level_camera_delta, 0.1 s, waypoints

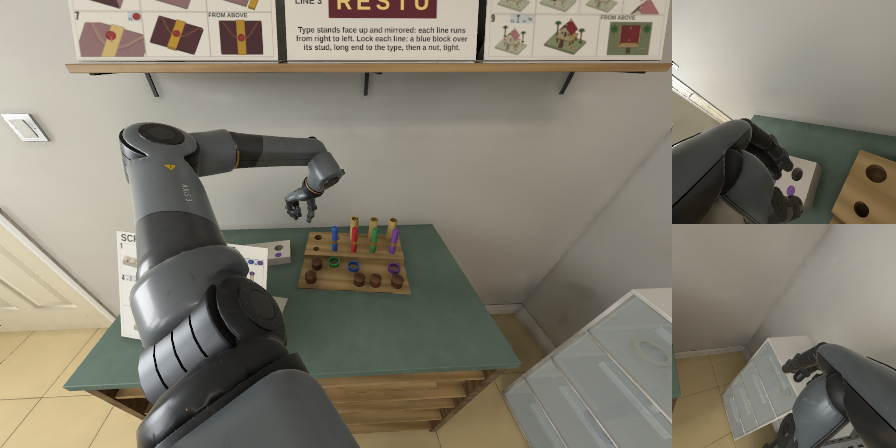R 515 205 55, 0 100 0, 79 0 61, 96, tips 17 -13 122, 29 106 123, 6 107 125, -18 107 121. L -111 437 620, -1 100 0, 86 1 -51, 29, tips 17 -24 124, 26 -69 125, 6 -70 124, -13 -40 67. Base. Head 52 37. Camera 636, 0 60 80, 100 0 0

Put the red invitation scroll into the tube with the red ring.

R500500500 L577503504499507500501t500500500i500500499m500500500r500500501 B501500500 E497500
